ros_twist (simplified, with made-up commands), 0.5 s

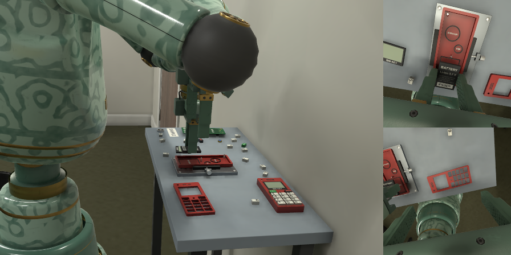R 329 -145 948, 1 0 -100, 1 -100 0, 110. L 353 13 839, 0 0 -100, -2 -100 0, 33. Base. Camera 160 -924 1196, 19 93 -31, 98 -18 6

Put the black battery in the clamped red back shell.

right_twist: {linear: {x: 0.000, y: 0.000, z: 0.000}, angular: {x: 0.00, y: 0.00, z: 0.00}}
right_gripper: {position: 0.110}
left_twist: {linear: {x: -0.004, y: -0.005, z: -0.001}, angular: {x: -0.01, y: 0.00, z: 0.04}}
left_gripper: {position: 0.027}
cmd_vel: {linear: {x: 0.000, y: 0.000}, angular: {z: 0.000}}
